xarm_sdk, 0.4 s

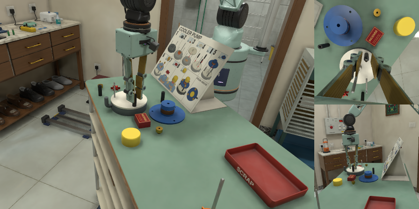R 808 -250 91, 0 0 -100, 93 -38 0, 30. Camera 1507 66 499, -82 -26 -50, -35 93 8
arm.set_servo_cartesian([808.4, -250.1, 90.5, 180.0, 0.1, 67.9])
arm.set_gripper_position(144)

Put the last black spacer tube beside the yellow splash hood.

arm.set_servo_cartesian([808.7, -250.5, 90.5, 179.9, 0.1, 67.9])
arm.set_gripper_position(0)
